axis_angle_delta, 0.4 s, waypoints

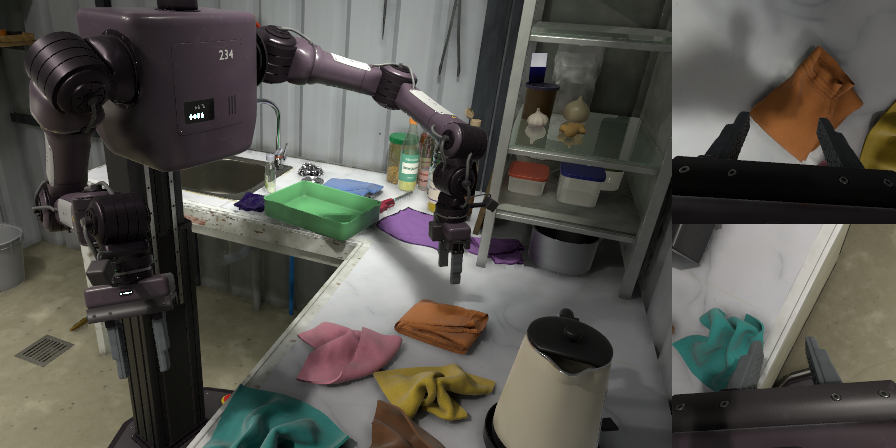R 349 -327 179, 38 -18 -91, -68 -72 -14, 45. L 516 317 121, 9 2 -100, 69 -72 5, 72. Camera 893 -642 676, -53 74 -42, 80 60 5

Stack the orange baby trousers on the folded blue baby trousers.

right position: 0.0 0.0 0.0
left position: 3.1 -1.7 -0.4; rotation: -0.04 -0.69 0.72 1.9
